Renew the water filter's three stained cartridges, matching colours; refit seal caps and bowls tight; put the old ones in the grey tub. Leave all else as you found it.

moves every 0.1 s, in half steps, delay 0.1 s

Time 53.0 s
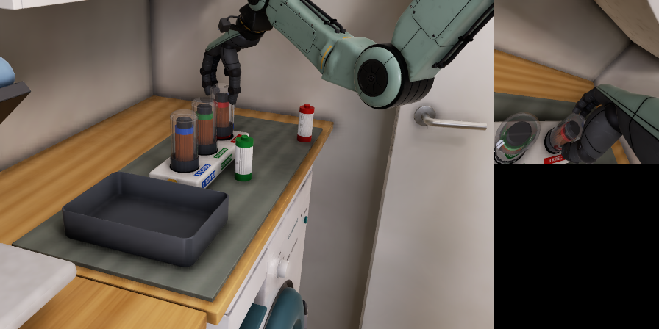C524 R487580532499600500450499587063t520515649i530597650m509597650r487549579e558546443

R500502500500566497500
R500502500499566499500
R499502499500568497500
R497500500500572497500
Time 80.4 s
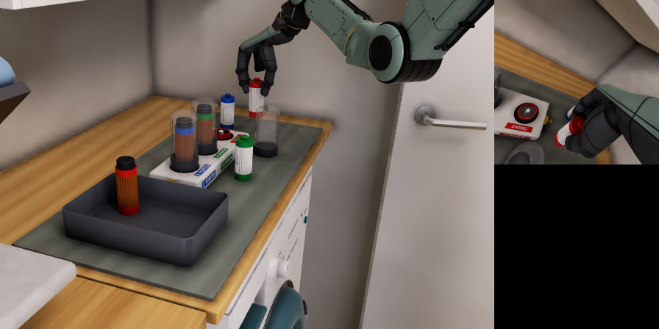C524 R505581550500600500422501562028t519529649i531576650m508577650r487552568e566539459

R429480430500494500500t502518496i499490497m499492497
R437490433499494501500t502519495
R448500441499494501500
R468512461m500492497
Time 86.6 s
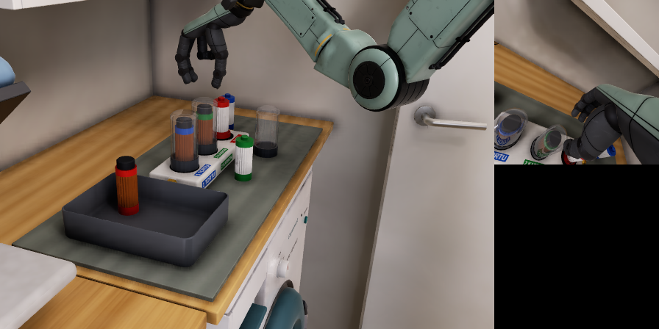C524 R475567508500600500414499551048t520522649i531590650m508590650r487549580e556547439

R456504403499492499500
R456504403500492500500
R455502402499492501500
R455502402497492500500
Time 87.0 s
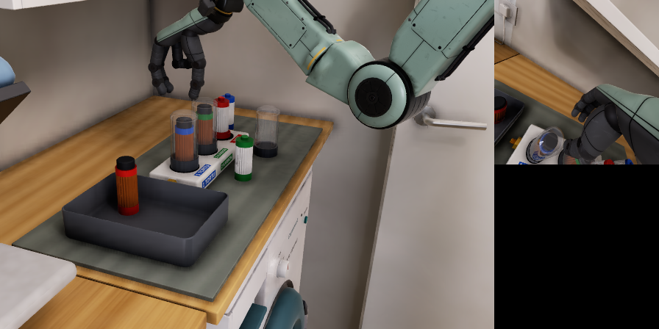C524 R465568487500600501411500546048t520522649i531590650m508590650r487549580e554550429

R455502402499492499500
R456504403500492500500
R457510405499492501500
R457516405499492501500
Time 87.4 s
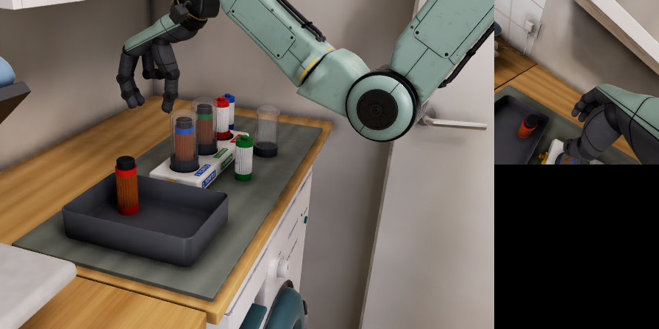C524 R455569465500600500408500540048t520522649i531590650m508590650r487549580e552551421

R464534420500492500500
R474552442499494501500
R485554467499496501500
R494540489
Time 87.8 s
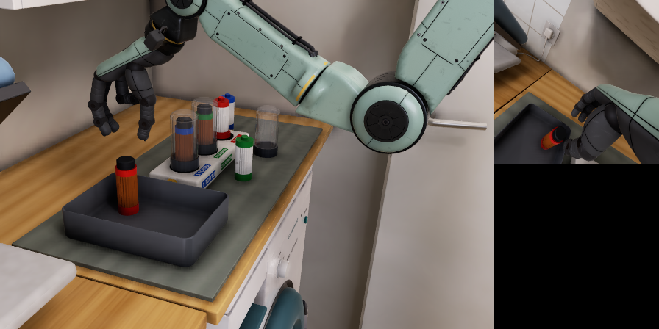C524 R449577452500600500407500536048t520522649i531590650m508590650r487549580e552552416

R500520500499498501500
hold
R500502500
hold
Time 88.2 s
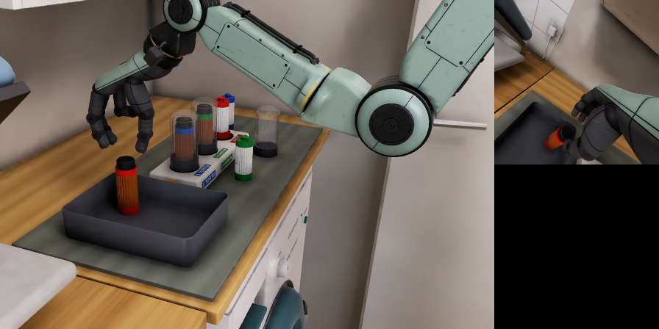C524 R448581452500600500406500535048t520522649i531590650m508590650r487549580e553553415

R500500500
hold
hold
R501498501
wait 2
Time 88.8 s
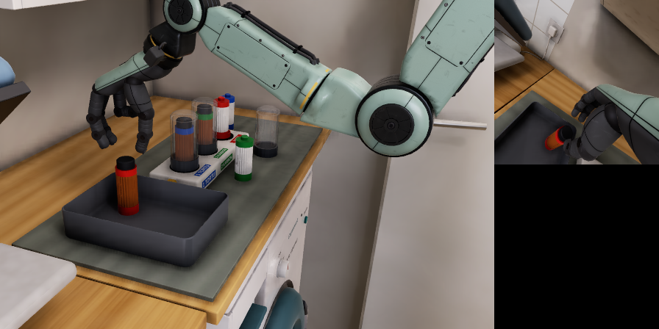C524 R448581452500600500406500535048t520522649i531590650m508590650r487549580e553553415

R500510500t500502500i500498500m500499500
R500520497t500501500
R500528497t500506499i499496499m500497499r500500499
R499528499t500502500i500498500m500499500r499500500
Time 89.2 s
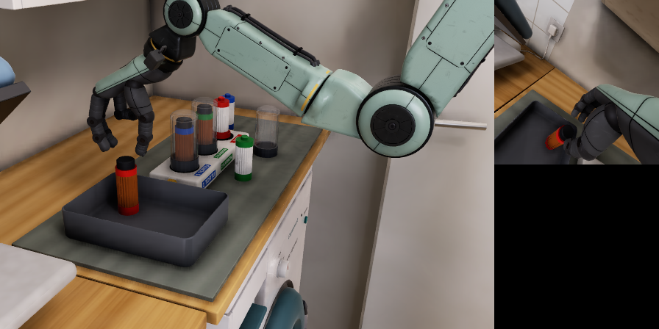C524 R448583452500600500406500535046t520523649i531588650m508589650r487549580e554553415

R500522500t500502500r499500500
R500514500t500507499i500496500m500497500r500500498
Rt500501500i500499500m500499500r501500500
Rm500498500
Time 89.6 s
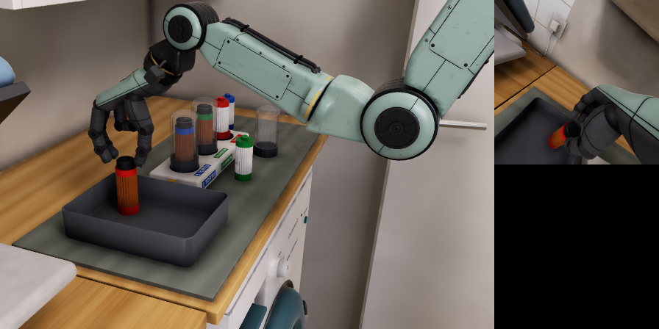C524 R448588451500600500406500535037t520530648i531584650m508586650r486549578e555554414

hold
Rt500498500
Rt500501500i500498500m500499500
Rt500505500i500494500m500495500
hold
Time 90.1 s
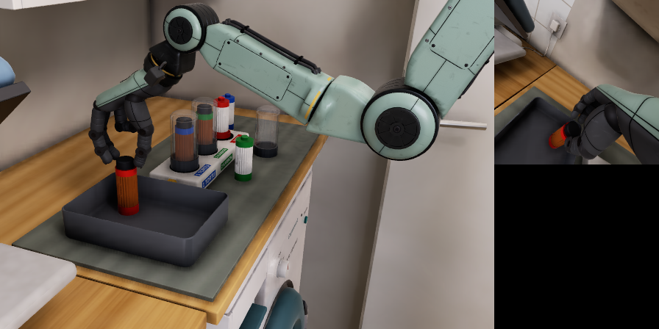C524 R448588451500600500406500535038t520528649i531584650m508585650r487549579e555554414

Rt500505500i500494500m500495500
Rt500504500i500494500m500495500
Rt500501500i500494500m500495500
Rt500499500i500499500m500495500
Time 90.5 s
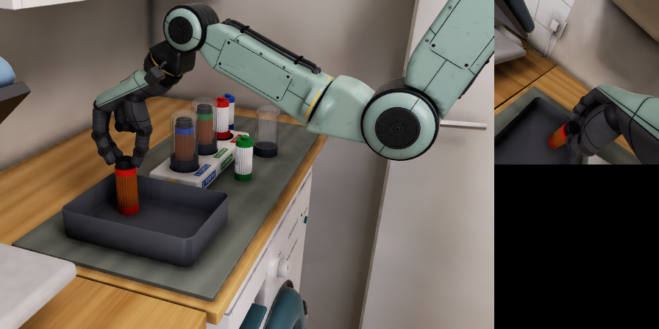C524 R448588451500600500406500535026t520532649i531577651m508578650r487549579e555554414

Rm500495500
Rt500505499i499496499m500500499
Rt500510498i499494499m500499499r500500498
R500498500t500510498r500500496
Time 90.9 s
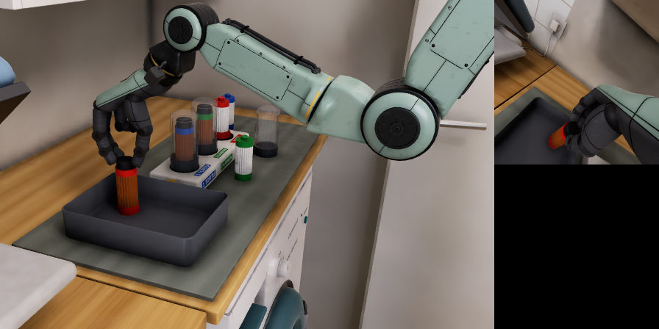C524 R448588451500600500406500535025t519531649i531576650m508576650r487549579e555554414

R500488500t501510498i499494499m500496499
R501476501t502510498i499493498r500500496
R503456506501502499500m500496498r500500497
R505440514501504499500t502511498r500500497
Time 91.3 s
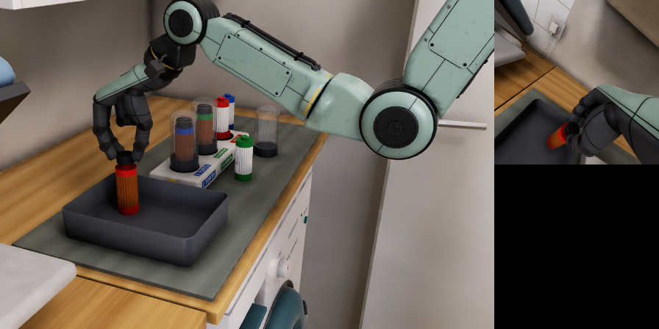C524 R448584452500600500407500536024t519532649i531575651m508575650r487549574e555553415

R517436537500506500500t502512497r500501497
R530444563499506499500t502513497i499493498m500496499r500501497
R539462583499506499500t502514497r500501497
R541480594500508500500i498492498r499501497
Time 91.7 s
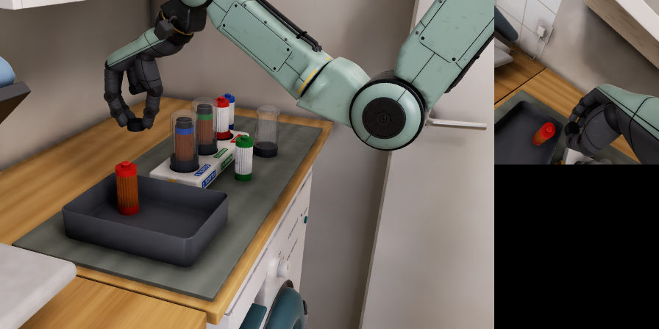C524 R453571462500600500408500539023t519533649i531575651m508575649r487550570e552552418

R544490597500508500500m500495498
R544492594500508500500
R544494594501508499500i499491497r500501499
R544496594501508499500
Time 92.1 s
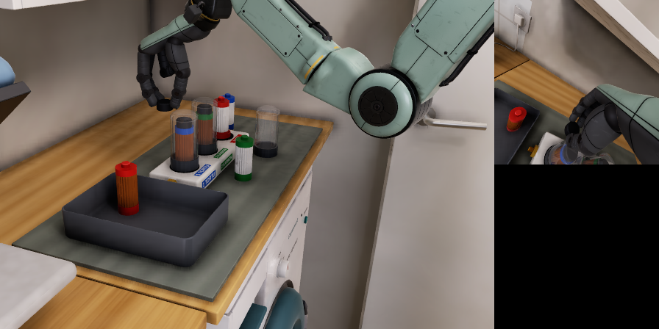C524 R463569483500600500411500545023t519533649i531575651m508575650r486551568e554551426

R543496595500506500500
R543494595500506500500
R544494597501508499500
R545494595501508499500
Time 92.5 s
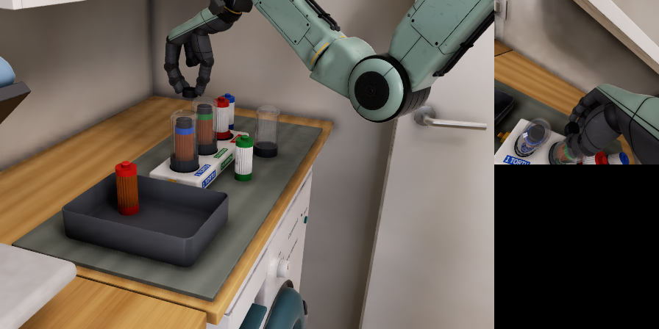C524 R473568503500600499413500549023t519533649i531575650m508575649r486551567e555548436

R544496594500508500500
R543500592501508501500
R540512584503508500500
R533524568503506500500
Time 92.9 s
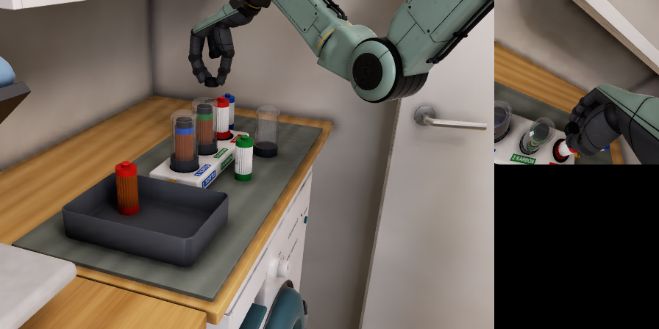C524 R483568524500600500416500554023t519533649i531575650m508575649r486551567e557543446

R519528543501504499500
R507526518500504500500
R501516504
hold
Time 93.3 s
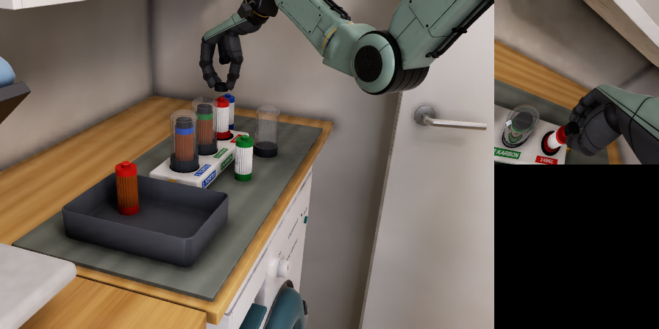C524 R486574532500600499418500557023t519533649i531575650m508575649r486551567e559542450

R500500497503500500500
hold
R500502500
R499504501
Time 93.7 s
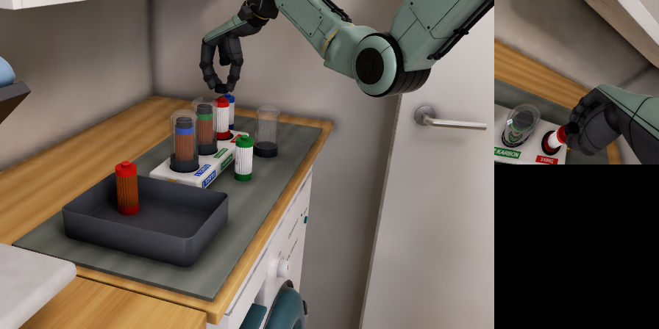C524 R486574532500600500418500557023t519533649i531575650m508575649r486551567e559542450

R500506500
R499508499t503514497
R500510500
R500510500
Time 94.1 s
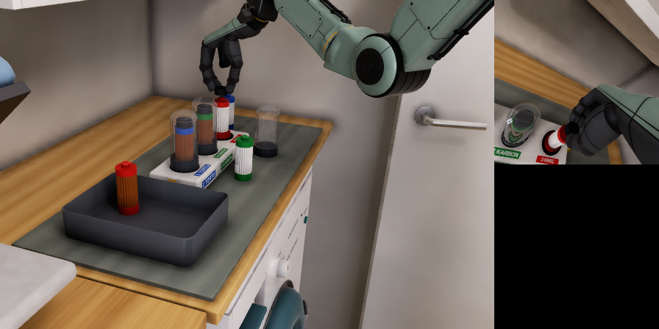C524 R486576532500600500418500557023t520533649i531575650m508575649r486551567e559542449

R500510500
R500510500
R500508500
R500508500
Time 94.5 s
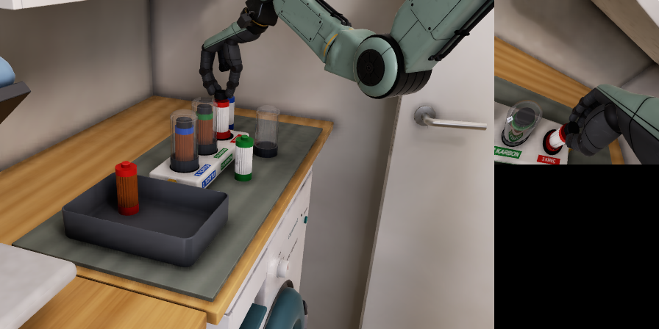C524 R486578532500600500418500557023t520533649i531575650m508575649r486551567e559543449

R500510500
R500510500
R500508500
hold
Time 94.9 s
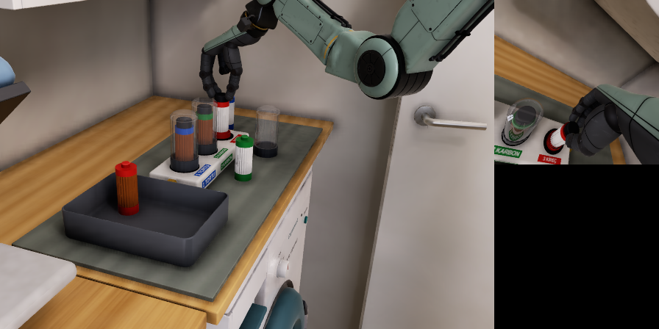C524 R486580532500600500418500557023t520533649i531575650m508575649r486551567e559543449

hold
R499500501
hold
hold
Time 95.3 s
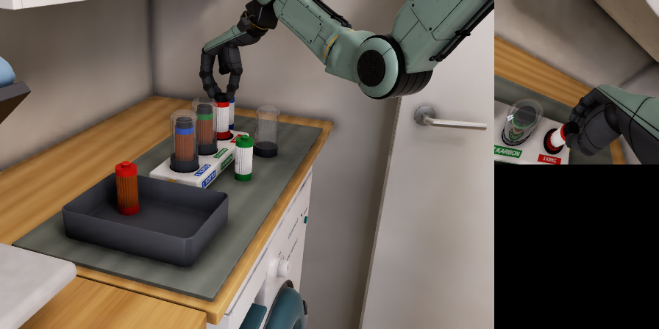C524 R486579532500600500418500557023t520533649i531575650m508575649r486551567e559543449

R500502500
R500500500
hold
hold
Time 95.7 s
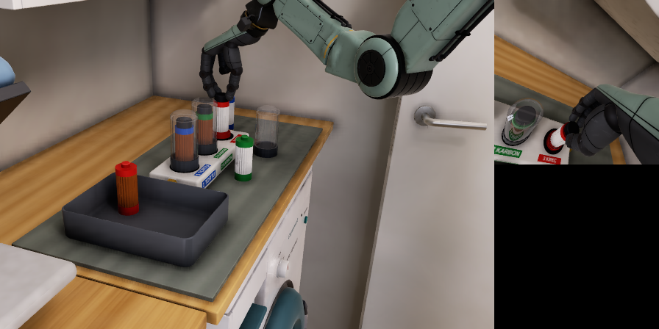C524 R486579532500600500418500557023t520533649i531575650m508575649r486551567e559543449

hold
hold
R500502500t501507499i499496499m500498500
R500506500t500499500i500499500m500499500
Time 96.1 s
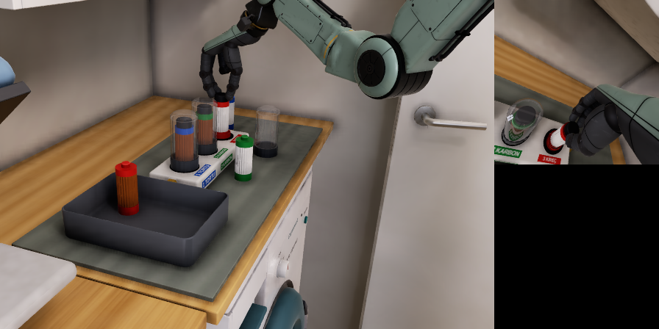C524 R486579532500600500418500557023t520532649i531575650m508575649r486551567e559543449

R499506499i500501500m500501500
hold
Rt501500500i500501500m500502500
Rt500499500i500501500
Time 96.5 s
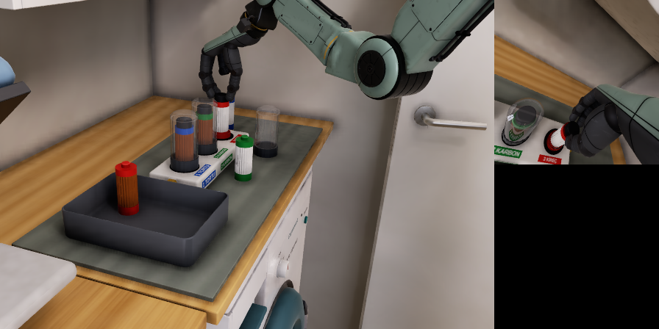C524 R486580532500600500418500557027t520530649i532576650m508576650r486551567e559543449

R500502500t500496500i500506500m500506500r500500501
Rt500493499i499510499m500508500r500498506
Rt500492499i499511499m500511500r501497508
Rt500491500i500511500m500511500r500498508
